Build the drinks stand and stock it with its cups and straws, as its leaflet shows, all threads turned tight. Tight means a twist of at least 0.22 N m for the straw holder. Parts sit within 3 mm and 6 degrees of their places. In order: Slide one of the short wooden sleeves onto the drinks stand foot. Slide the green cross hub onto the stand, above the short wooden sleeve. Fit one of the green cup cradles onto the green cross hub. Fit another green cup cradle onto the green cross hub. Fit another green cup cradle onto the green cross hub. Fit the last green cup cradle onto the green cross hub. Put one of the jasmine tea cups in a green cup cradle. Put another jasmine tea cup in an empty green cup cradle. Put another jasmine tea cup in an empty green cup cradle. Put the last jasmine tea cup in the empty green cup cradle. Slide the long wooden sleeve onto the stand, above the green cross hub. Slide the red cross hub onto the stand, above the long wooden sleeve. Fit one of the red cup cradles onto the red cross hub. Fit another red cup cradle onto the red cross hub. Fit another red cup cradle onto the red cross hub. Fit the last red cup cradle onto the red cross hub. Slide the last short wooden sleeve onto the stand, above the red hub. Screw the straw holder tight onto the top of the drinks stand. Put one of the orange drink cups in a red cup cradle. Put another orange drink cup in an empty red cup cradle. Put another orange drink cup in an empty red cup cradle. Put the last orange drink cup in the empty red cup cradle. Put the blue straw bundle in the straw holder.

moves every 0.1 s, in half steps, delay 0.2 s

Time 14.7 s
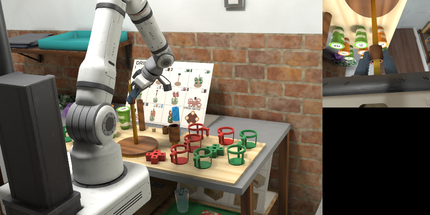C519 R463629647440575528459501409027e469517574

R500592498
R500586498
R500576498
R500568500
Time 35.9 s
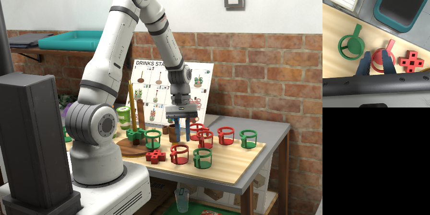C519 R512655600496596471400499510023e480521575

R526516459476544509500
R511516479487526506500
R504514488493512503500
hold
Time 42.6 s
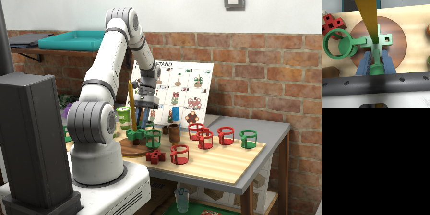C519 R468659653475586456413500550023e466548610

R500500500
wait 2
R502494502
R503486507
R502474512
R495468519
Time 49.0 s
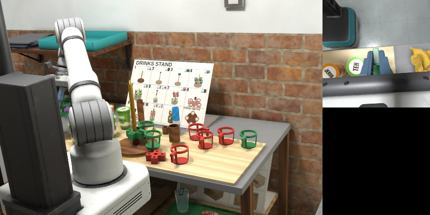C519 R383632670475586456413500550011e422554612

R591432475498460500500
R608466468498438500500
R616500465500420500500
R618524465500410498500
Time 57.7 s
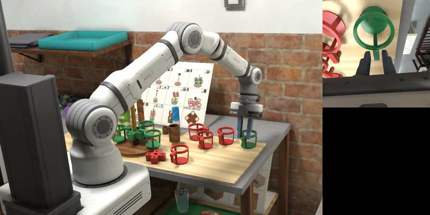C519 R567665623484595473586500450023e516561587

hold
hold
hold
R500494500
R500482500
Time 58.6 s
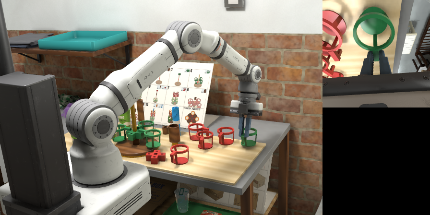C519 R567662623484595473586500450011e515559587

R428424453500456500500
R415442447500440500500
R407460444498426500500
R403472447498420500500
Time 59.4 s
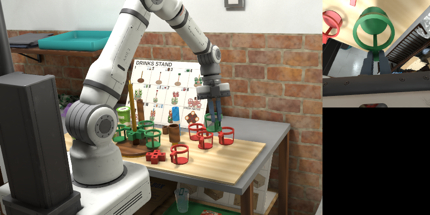C519 R538640606507595470598499519011e487523572

R393498496500400500500
R391502510500398502500
R391504524498398502500
R391506536500398502500
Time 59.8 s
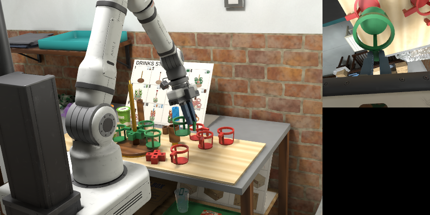C519 R517639603525595481563499578011e469512563

R391510551500398502500
R392512563500400502500
R391514577500404502500
R394516589500408502500
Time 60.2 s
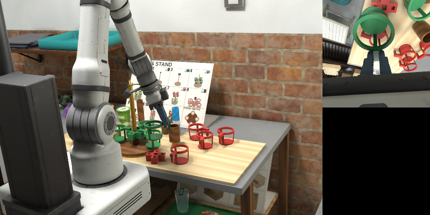C519 R494640609532595502494500600011e457508558

R397522596500412502500
R405528597502418502500
R425532582502438502500
R449534559502462500500
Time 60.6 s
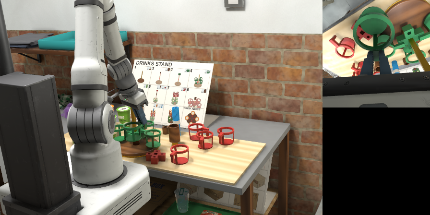C519 R472643626524595520434501575011e451510564

R472530536500482500500
R487522518
R497510506
R500504500
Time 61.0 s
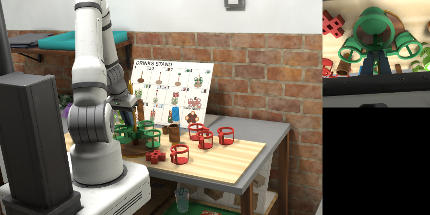C519 R460650638516595527414501550011e449514574

hold
hold
R500500500
R500504500
R500508500
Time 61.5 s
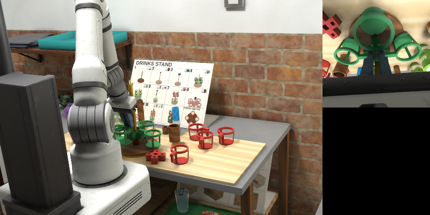C519 R460651639516595527413500550011e449515576

R500510500
R500512500502502502500
R500512500
R500512500
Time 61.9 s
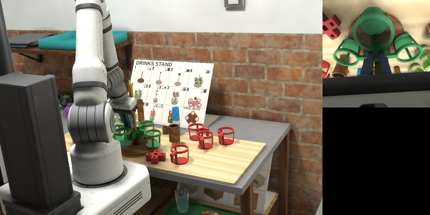C519 R460652639516595527413500550011e449516577

R500512498
R498512498
R500510500
R500510500
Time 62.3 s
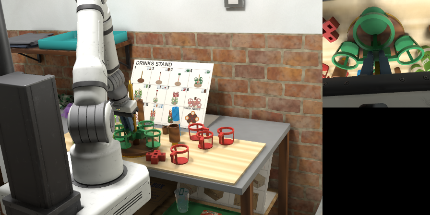C519 R460655639515595527414499551011e449517580

R500512500
R500512500
R500508500500500500512
R500504500
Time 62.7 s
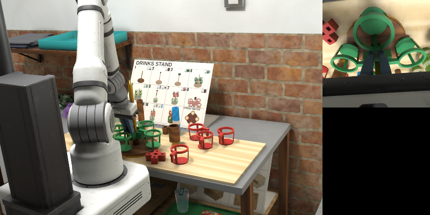C519 R460657639515595527414499551011e449519582

R500502500
R500502500
hold
hold
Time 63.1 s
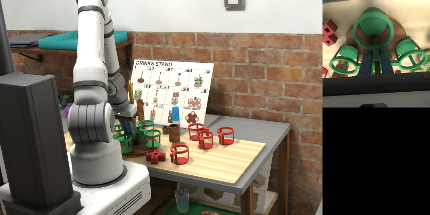C519 R460659639515595527414499551022e449519583

hold
hold
R500492500
R500484500
R497476504500504498500
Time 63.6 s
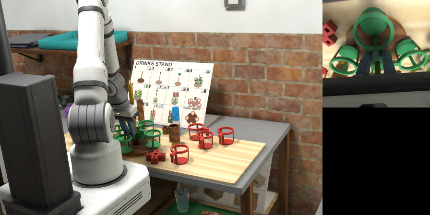C519 R460659639515595527414499551023e449519583

R489474508500510500500
R462474527498526502500
R437476545493542505500
R418482561488558510500
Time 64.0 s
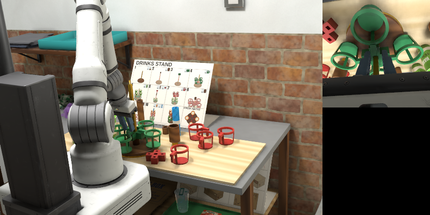C519 R458654640517595526417499555023e448518580

R417486569485568516511
R428488578487576522500
R442488588488578525527
R461490601492572525500
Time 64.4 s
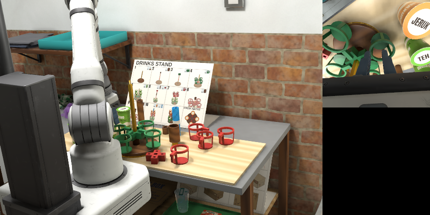C519 R443650653517598511447500585025e440521585

R476492608495564521529
R487500589498548516500
R493508562501534510519
R497512532503518505500
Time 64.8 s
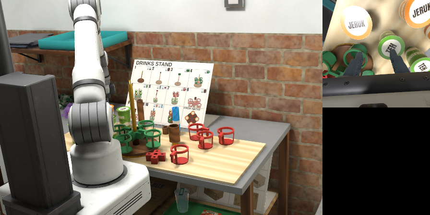C519 R435648673504600500493500600061e440532598

R500510514502508502500
R499506504
hold
R500500500
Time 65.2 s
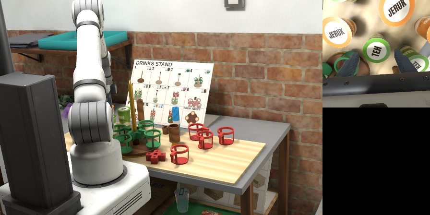C519 R435651680500600500505500600075e440538604

R500500500
R500502500
R500510500
R500520500
R500530500502500498500
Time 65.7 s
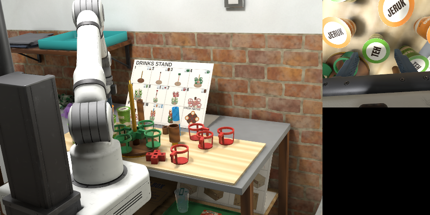C519 R435651680500600500505500600075e440538604

R500534500
R500526500
R500516500500500500486
hold
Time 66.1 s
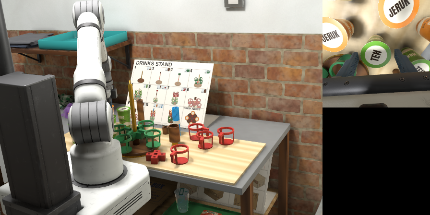C519 R435656680501600501505499600075e440541606

R500502498
hold
hold
R500500500
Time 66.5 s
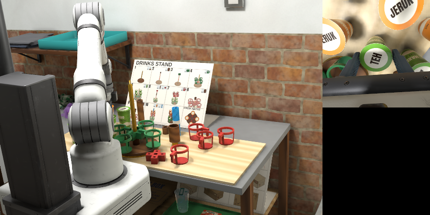C519 R435658680501600501505499600063e440542607

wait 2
R500494500
R500484500
R500466500
R503446496
R506418489
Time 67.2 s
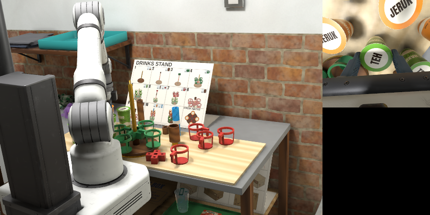C519 R435657680501600501505499600063e440541607

R512398475
R521404453500502500500
R532426432498504498500
R541456417497508495500
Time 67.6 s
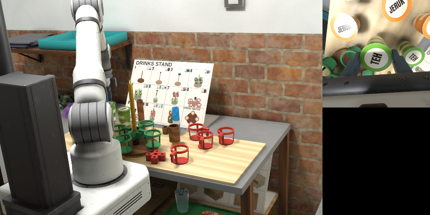C519 R436640676501600501505499600063e441533599

R543478415497510493500
R532500434499508496500
R518514462498504498500
R508522485
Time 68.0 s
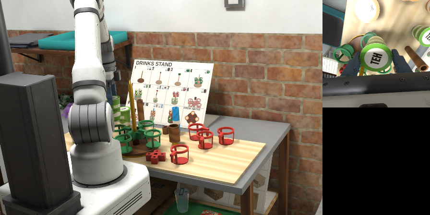C519 R444632660504600500511500599063e444521586

R503520494
R501512496
hold
R500498500
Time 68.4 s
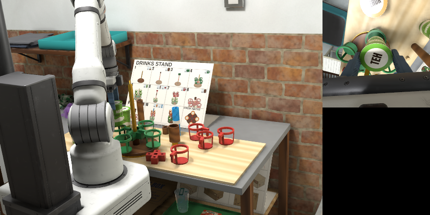C519 R446636657504600499512500599063e445520584

hold
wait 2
R500506500
R500516500
R500532500
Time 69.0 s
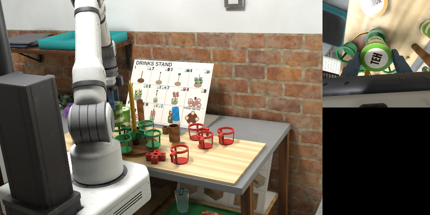C519 R446637657504600499512500599063e445520585

R500542500
R502548498
R502546498
R500538498
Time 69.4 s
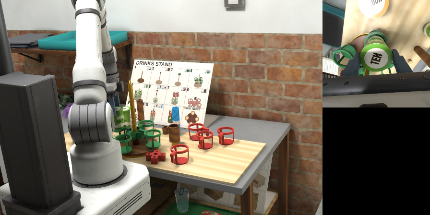C519 R446644657504600499512500599063e445523588

R498526500500500498500
R498514500499500494500
R498508500497500493512
R500504500497500495500
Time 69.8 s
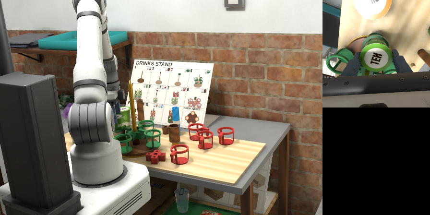C519 R446651657505600499512500599063e445526592

R500502500
hold
hold
hold
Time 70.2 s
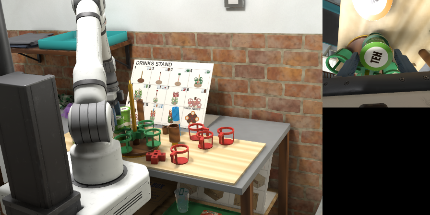C519 R446652657508600497512502599075e444527594

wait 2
R500492500
R500482500
R496468501
R485460504
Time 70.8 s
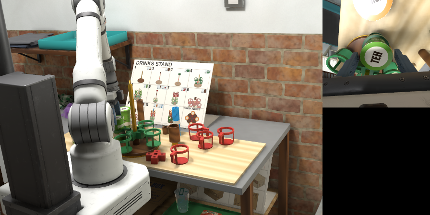C519 R446651657508600497512502599075e444527593

R454464513502494502500
R418474520501486504500
R385490527501478506500
R366502533501474508500
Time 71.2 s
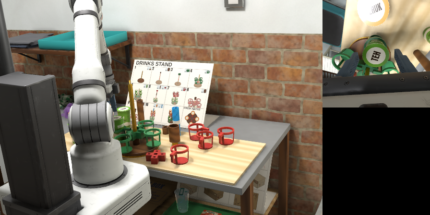C519 R440644659507600498509501600075e442525590

R361512534503472509500
R368516531503476509500
R399522523501482506500
R435528515499490504500
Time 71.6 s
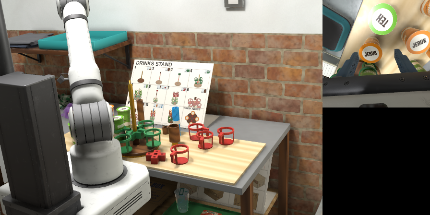C519 R413645665502600500491500600075e431529593

R471528508
R487522504
R498512502
hold
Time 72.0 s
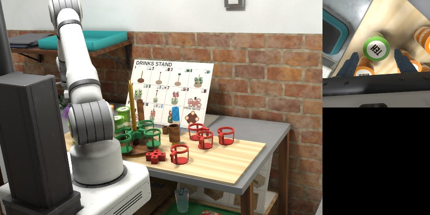C519 R401650668500600500485500599075e424535598

hold
hold
R500510498
R500520498502500500500
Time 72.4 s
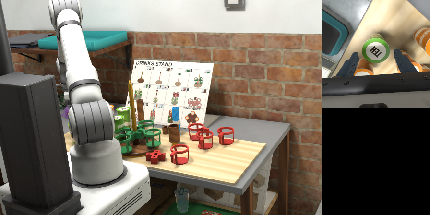C519 R401651668500600500485500599075e424535598

R500532500
R500536500
R500528500
R500514500500498500486
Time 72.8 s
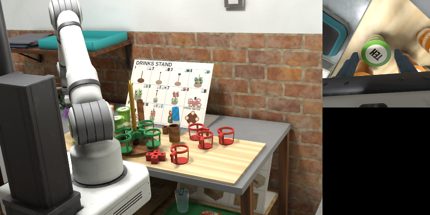C519 R401655668500600501485499599075e423537599

R500504500
R500502500
hold
hold
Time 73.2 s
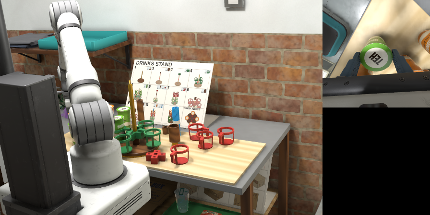C519 R401658668500600501484499599064e423539601

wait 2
R500494500
R500484500
R500466498
R501448492
R506426473500502500500
R514416449500506498500
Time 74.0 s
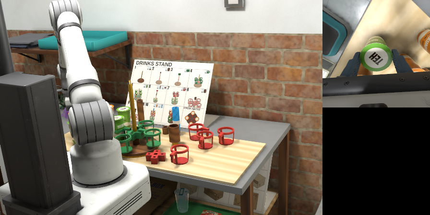C519 R401656668500600501484499599064e423537600

R524422423502510498500
R531440403500512498500
R542456393500516498500
R555468391500520498500
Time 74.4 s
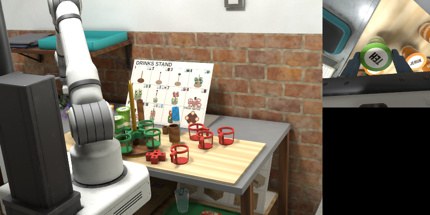C519 R404641659501600501488499599064e426525588

R571476401501522496500
R589480420501524496500
R607486445501524496500
R623492464501524496500
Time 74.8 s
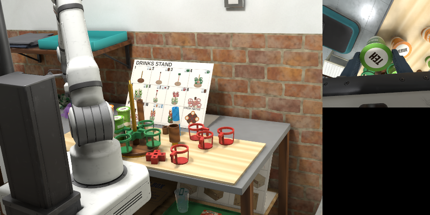C519 R414634637502600502500498600064e433513570

R626498480500520498500
R621506490500516498500
R596514496500512498500
R565520500
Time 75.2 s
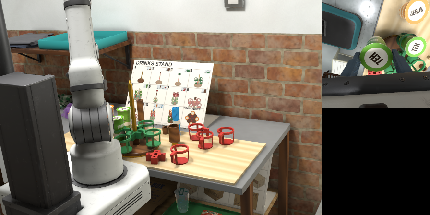C519 R437632629504600503516497599064e443509561

R532520503
R514514502
R504506501
R502502500
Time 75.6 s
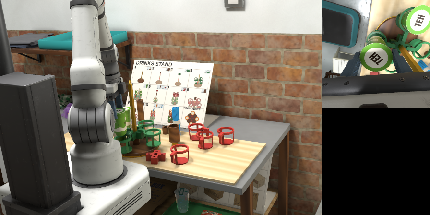C519 R452635628505600502522497598064e447509563

hold
hold
R500506500
R502516498
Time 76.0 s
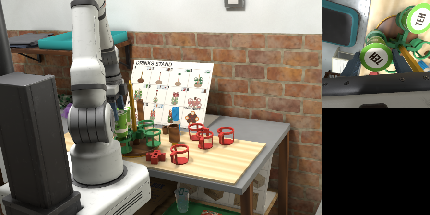C519 R453636628505600502522497598064e448510564

R502532500500502498500
R504542501
R502546500
R502544500
